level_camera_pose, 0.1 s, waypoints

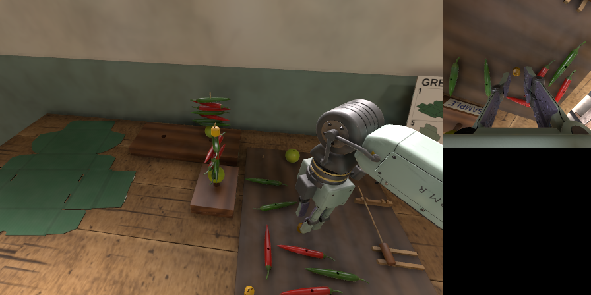R 190 433 268, 0 100 -1, 27 0 -96, 26. Base. Camera 1358, 0 65 76, 100 0 0
R548608317500600499527500404026 B500500500

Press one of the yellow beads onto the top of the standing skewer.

R547616317
